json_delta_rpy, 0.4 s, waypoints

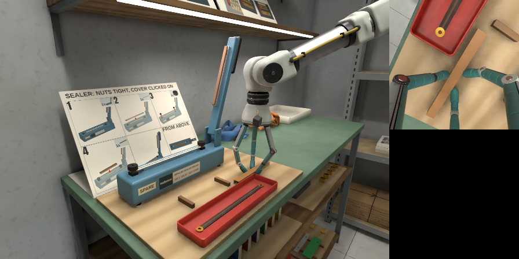R 495 -409 27, 0 0 -100, 100 -4 0, 28, tips 0 -16 201, 20 12 199, -19 12 200. Camera 198 204 342, 63 -73 -28, -76 -65 0

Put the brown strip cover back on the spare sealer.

{"arm": {"grip": 0.07, "thumb": {"thumb_x": 0.0, "thumb_y": 8.1, "thumb_z": -2.0}, "index": {"index_x": -0.9, "index_y": -4.5, "index_z": 0.3}, "middle": {"middle_x": 0.9, "middle_y": -5.5, "middle_z": -1.9}}}
